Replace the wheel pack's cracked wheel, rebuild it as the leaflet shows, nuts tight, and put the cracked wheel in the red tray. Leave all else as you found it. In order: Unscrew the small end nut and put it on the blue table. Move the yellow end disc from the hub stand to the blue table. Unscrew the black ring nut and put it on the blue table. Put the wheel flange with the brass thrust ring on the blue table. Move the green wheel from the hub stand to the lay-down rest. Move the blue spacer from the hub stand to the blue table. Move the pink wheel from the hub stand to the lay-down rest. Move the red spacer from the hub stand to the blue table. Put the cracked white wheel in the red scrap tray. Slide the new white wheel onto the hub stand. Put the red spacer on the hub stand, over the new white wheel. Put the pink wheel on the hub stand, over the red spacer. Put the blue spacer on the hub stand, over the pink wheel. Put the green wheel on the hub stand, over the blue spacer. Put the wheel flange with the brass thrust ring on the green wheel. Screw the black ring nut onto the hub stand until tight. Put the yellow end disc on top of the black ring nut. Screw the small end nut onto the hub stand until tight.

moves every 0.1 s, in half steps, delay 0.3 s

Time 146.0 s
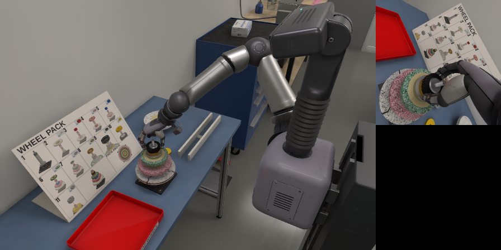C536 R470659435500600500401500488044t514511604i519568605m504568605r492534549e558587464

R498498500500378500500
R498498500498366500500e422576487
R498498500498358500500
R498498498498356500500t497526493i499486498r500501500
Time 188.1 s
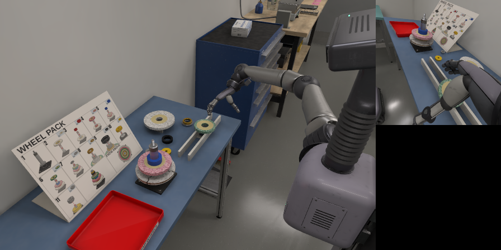C536 R540664495507585448400504492080t513477596i517602597m503602598r489602595e609618468

R402462471499516526500
R387454464495520531500
R376444456492524533500e475482497
R369434448488528536500e472480497
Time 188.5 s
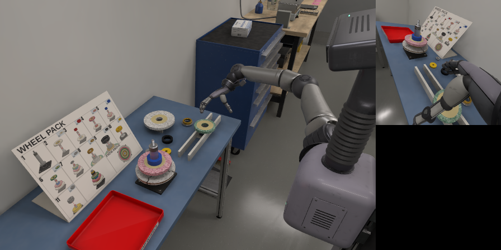C536 R528661493495586449400493497080t513477596i517602597m503602598r489602595e606617468

R367428443484532536500e469478495
R368424436478536535500
R374424432473540531500
R381428427467544526500
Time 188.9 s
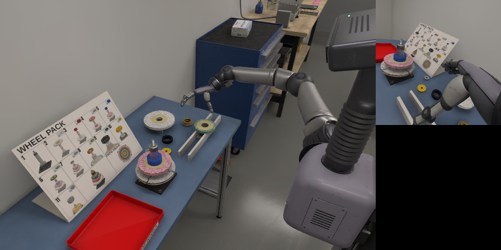C536 R504650485470579447405473513080t513477596i517602597m503602598r489602595e601614467

R393438426462546522500
R405450426459548515500
R421468428458550507500
R440486428458552499500e458472485
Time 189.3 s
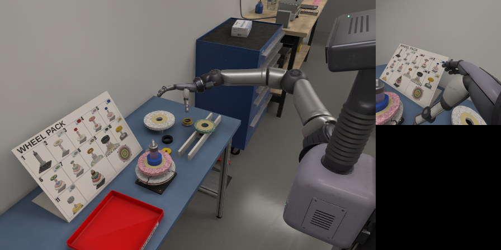C536 R481637473444562445417462541080t513477596i517602597m503602598r489602595e594611466

R458508428461552492500e460480486
R476528428464552482500e460482484
R496544430469552475500e458484483
R514556430475550471500e462484482
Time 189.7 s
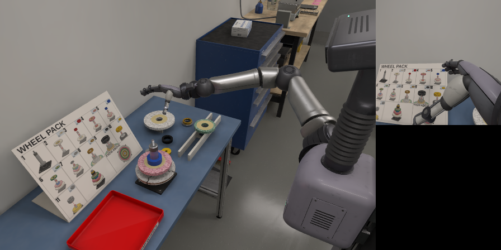C536 R466631460425546452437474573080t513477596i517602597m503602598r489602595e586606464

R533562434480548466500e464484482
R549566438486544463500e466482480
R562566443494542460500e467482480
R571560448499538460500e467486480
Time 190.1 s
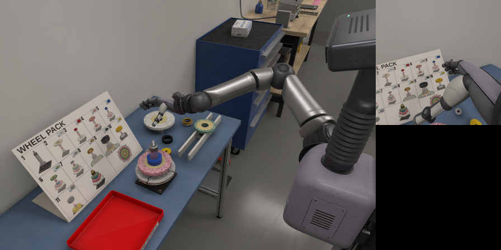C536 R466640448420550468462499592080t513477596i517602597m503602598r489602595e579603461

R573550455504534461500e472488481
R574542463506528463500e474490483
R571532470510524467500e478490484
R564524475511520473500e480492486
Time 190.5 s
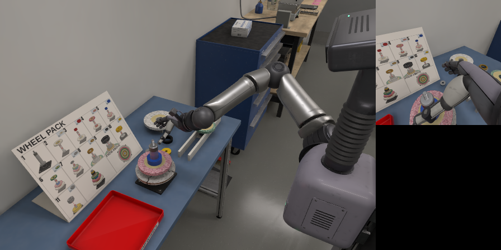C536 R477652439428567485488509599080t513477596i517602597m503602598r489602595e574600457

R554518480511516477500e485494490
R543512487508512483500
R529506491507508487500
R515502494
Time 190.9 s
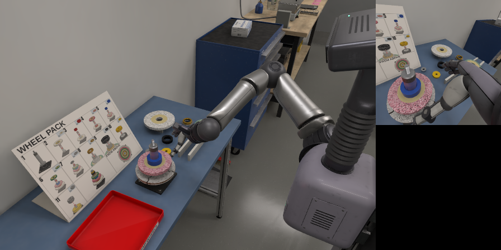C536 R491659434441581499504504600080t513477596i517602597m503602598r489602595e570599455

hold
hold
hold
Ri500499500
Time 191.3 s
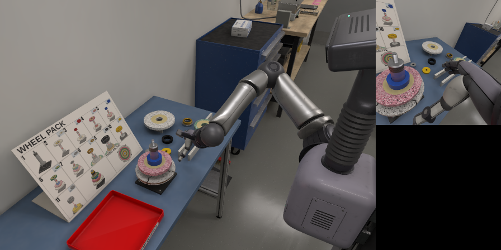C536 R496660433447585504509500600080t513477596i517602597m503602598r489602595e569598454

Rt500503502i501497502m501498501r500494502
Rt501506504i502493505m501495503r500467504
Rt501510506i502490507m502490506r501439486
Rt501510506i502490506m502490507r502440464
Rm501492505r502464458
Rt499504502
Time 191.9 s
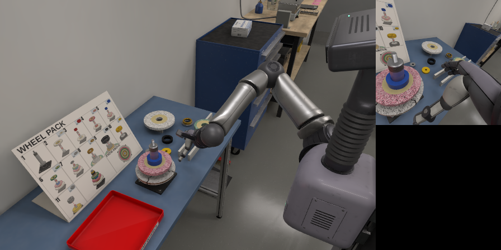C536 R496660433447585505509500600080t513480598i519598600m504599599r489583599e569598454

hold
Rr500500497
R490504499t499505502i500495501m500495500
R466514502
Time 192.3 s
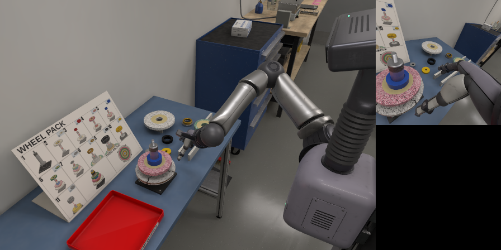C536 R496660433447585505509500600080t514488603i520590604m505590605r491534557e569598454

R438524505i500494501
R418532505t500507501i500495500m500495500
R416536505
R424540505t500503500i500499500m500501500
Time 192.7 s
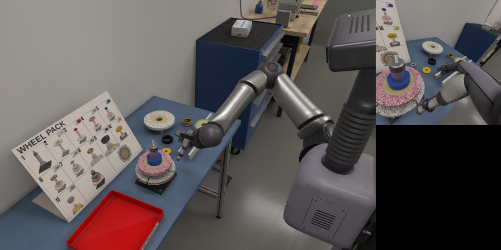C536 R492662433447585505509500600080t513493604i520585605m505586605r491534556e565600452

R436540503t500505500i500498500m500498500r500500499
R446540502t500500499i500499500
R460532502t500506501i500496501m500495500
R478518500t500498500i500501500m500498500
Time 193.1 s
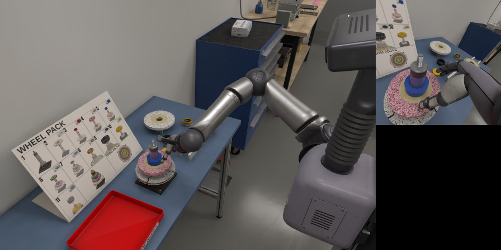C536 R478669435448585505509500600071t513498605i520581605m505583605r491534556e555605447

hold
hold
Rm500501500
hold
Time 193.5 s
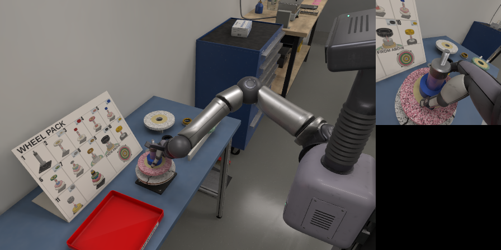C536 R471674435447585505509500600065t513501605i520579606m505579605r491534555e552608444

Rt500506500i500493500m500493500
R500498498t500510500i500489500m500488500
Rt500510500i500489500m500488500
Rt500509500i500495500m500495500
Rt500497500i500495500m500501500
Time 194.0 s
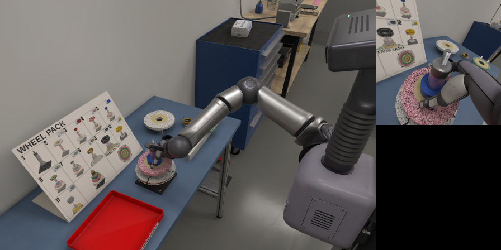C536 R471674435447585505509500600063t513501605i520577606m505577605r491534555e552608444

Rt500503500i500498500m500497500
Rt500510500i499495500m500493499r500500498
Rt501518498i499492499m500490498
Rt501516498r500500498
Rt501517498i499490499m500490498r500500498
Rr500500498
Ri499491499r500500498
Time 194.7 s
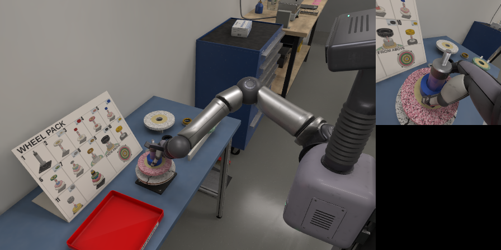C536 R471674435447585505509500600048t513508605i520569605m505569605r491534552e552608444

R502486496r500500498
R502462496
R502434498t500516498r500500498
R502414498e519468504
R502406496
R500404496r500501498
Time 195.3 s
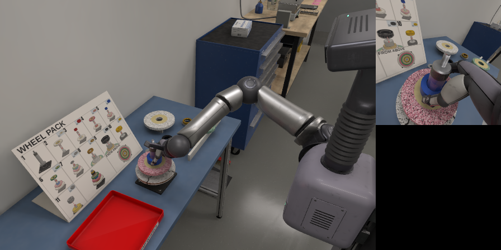C536 R471670435447585504509500600048t513508605i520569605m505569605r491534550e553606444

R502402496
R502400496
R514420502
R540460514
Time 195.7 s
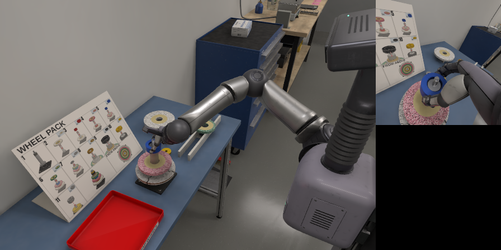C536 R471654435447585504509500600048t512508605i520568605m505569605r491535548e556599444

R567510525
R586556533
R594588534
R594606532e554542554
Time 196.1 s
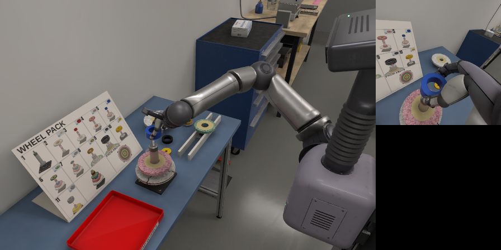C536 R475642437447585505509500600048t512507605i520568605m505569605r491535547e563594447

R590614530e548550549
R584618529e541554542
R580620527502500498500e536554536
R577622525
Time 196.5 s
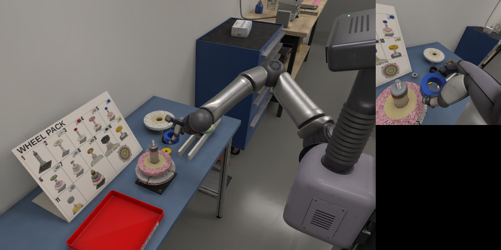C536 R491658443447585505509500600048t512507605i520568605m505569605r491535547e574601457

R567618521t502517498r500501499
R548610513
R527594505
R512568501
